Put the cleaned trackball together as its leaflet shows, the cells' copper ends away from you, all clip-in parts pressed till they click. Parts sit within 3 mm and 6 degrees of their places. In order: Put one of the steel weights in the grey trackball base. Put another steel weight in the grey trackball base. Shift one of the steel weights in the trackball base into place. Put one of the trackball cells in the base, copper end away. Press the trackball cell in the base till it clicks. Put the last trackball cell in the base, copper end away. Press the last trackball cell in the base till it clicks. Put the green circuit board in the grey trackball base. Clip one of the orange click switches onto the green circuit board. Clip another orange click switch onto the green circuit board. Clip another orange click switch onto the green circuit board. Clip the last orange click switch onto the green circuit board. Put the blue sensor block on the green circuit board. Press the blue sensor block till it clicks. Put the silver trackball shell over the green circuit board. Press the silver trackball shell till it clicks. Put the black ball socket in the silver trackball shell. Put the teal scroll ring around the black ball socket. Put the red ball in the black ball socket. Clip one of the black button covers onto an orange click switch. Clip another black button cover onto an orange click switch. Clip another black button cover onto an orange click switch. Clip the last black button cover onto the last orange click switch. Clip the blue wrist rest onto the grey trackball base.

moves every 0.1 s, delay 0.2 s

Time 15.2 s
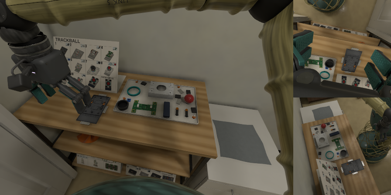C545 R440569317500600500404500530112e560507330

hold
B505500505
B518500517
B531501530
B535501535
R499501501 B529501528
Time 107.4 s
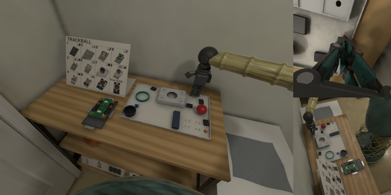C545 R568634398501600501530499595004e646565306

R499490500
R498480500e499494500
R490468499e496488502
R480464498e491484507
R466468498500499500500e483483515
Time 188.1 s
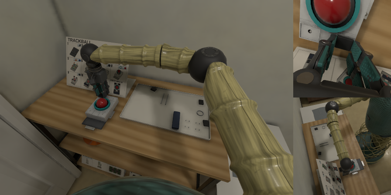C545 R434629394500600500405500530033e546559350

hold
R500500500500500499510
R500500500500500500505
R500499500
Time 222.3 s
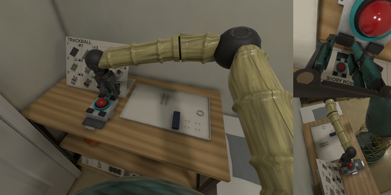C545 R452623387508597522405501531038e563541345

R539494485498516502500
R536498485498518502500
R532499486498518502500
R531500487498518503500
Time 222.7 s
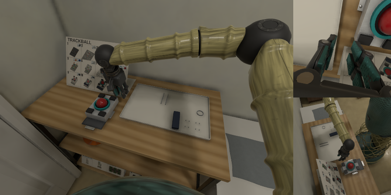C545 R465618382509598520410499543034e575537342

R531501488498519503500e530502492
R531501488497519503500
R531500488497518502500
R531500488498518502500
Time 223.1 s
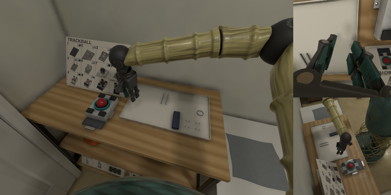C545 R479618376509598516425496566034e588536338

R530500487498518502500
R531500487498518503500
R531500488498518503500
R531500488498518503500
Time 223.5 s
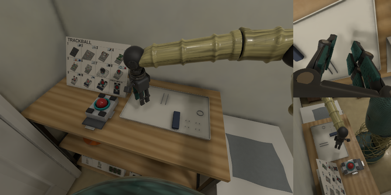C545 R494618370508599510448496585034e604536331

R530500488498518502500e530502484
R530500488498518502500
R530500488498518503500
R531499488498518503500
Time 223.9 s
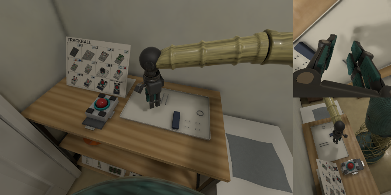C545 R505618365506600506470496595034e614536326

R532501487498518502500
R535504486498518502500
R536508485498516502500e534509474
R532514487499511502500
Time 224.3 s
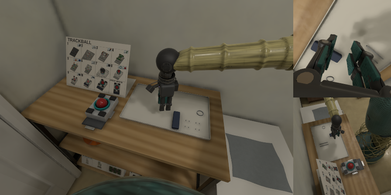C545 R519618360503600503497497600034e627536317

R524519490499506501500
R513518495
R504512498
R500506500
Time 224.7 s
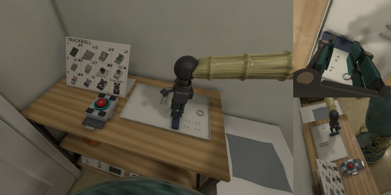C545 R532624354500600501514499599034e639540307

hold
R500500500
hold
hold
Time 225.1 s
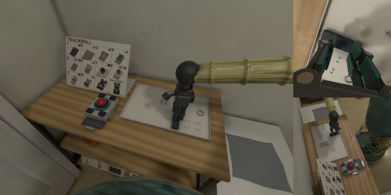C545 R533627354501600500514500599034e640542307

hold
hold
hold
R499500500
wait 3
R499505500500500500474
R499511499
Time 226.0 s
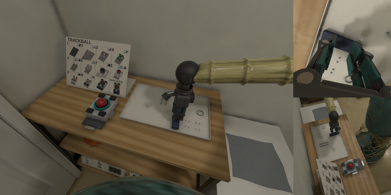C545 R533627354501600500514500599034e640542307

R500514499
R500513499
R500511500
R500508500
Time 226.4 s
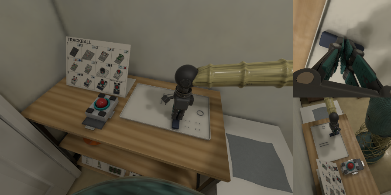C545 R533632354501600500514500599006e640543308

hold
hold
R501504504
R502504507
